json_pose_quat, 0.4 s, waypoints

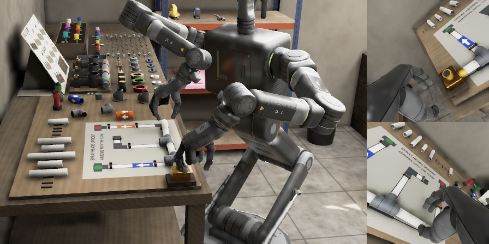R 401 -43 945, -4 -4 -100, 73 -69 0, 34, tips 15 22 124, 24 71 126, 6 72 126, -10 41 64, -22 39 58. L 614 273 946, 0 0 -100, -78 63 0, 44, tips 15 -17 124, 24 -76 125, 7 -76 125, -10 -40 66, -21 -39 60. Base. Camera 1534 1039 1571, -69 -61 -38, -67 74 2
{"right": {"position": [0.401, -0.043, 0.945], "rotation": [0.012, 0.918, 0.396, -0.025], "gripper": 0.034, "thumb": [0.015, 0.022, 0.124], "index": [0.024, 0.071, 0.126], "middle": [0.006, 0.072, 0.126], "ring": [-0.010, 0.041, 0.064], "little": [-0.022, 0.039, 0.058]}, "left": {"position": [0.614, 0.273, 0.946], "rotation": [0.001, 0.433, -0.902, -0.001], "gripper": 0.044, "thumb": [0.015, -0.017, 0.124], "index": [0.024, -0.076, 0.125], "middle": [0.007, -0.076, 0.125], "ring": [-0.010, -0.040, 0.066], "little": [-0.021, -0.039, 0.060]}, "base": [0.000, 0.000, 0.000]}

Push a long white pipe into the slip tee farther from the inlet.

{"right": {"position": [0.401, -0.043, 0.948], "ring": [-0.010, 0.041, 0.066], "little": [-0.022, 0.039, 0.060]}, "left": {"thumb": [0.015, -0.018, 0.124]}}
